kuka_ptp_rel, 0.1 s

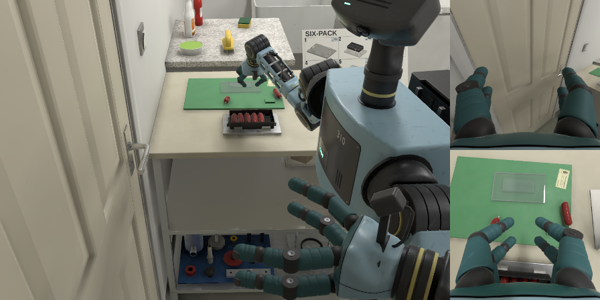R joints -19 37 74 91 14 -88 119, 143 -797 114, -1 -58 -82, -100 3 0, 32, tips 19 -24 131, 19 24 131, -19 24 131, -19 -24 131. L joints 6 45 69 133 -66 87 -99, 327 337 473, 78 -62 -7, -63 -78 -5, 112, tips 19 66 131, 19 -66 131, -19 -66 131, -19 66 131. Torso joints 736. Base. Camera 422 668 817, -10 -82 -57, -99 13 -1

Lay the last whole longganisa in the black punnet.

R: PTP_REL {A1 -1.80, A2 -2.59, A3 2.56, A4 -0.01, A5 1.20, A6 5.46, A7 -3.10}
R: GRIP(31.6)
L: PTP_REL {A1 -0.05, A2 -0.17, A3 0.00, A4 0.05, A5 -0.04, A6 0.04, A7 -0.11}
